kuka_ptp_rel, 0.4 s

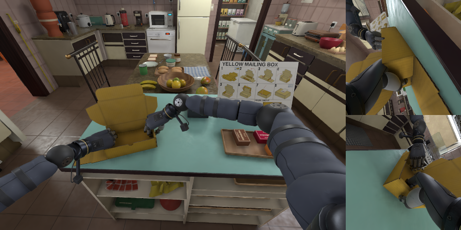R joints 77 38 -89 82 112 -44 -66, 599 -88 31, 26 12 -96, -1 99 12, 3, tips 14 37 123, 22 55 125, 5 55 125, -10 43 55, -22 42 50. L joints 57 45 -74 95 61 -19 -62, 643 113 25, 84 -6 -55, 6 100 -2, 0, tips 15 -43 123, 23 -55 126, 5 -54 125, -12 -53 120, -27 -50 109. Torso joints 655. Base. Head -19 40. Camera 126 -27 537, 73 -25 -64, -32 -95 0

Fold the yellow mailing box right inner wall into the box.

R: PTP_REL {A1 1.70, A2 -1.18, A3 -2.44, A4 0.20, A5 -3.82, A6 -0.10, A7 3.53}
R: GRIP(0.0)
L: PTP_REL {A1 0.15, A2 -0.10, A3 -0.12, A4 -0.19, A5 0.27, A6 0.01, A7 -0.18}
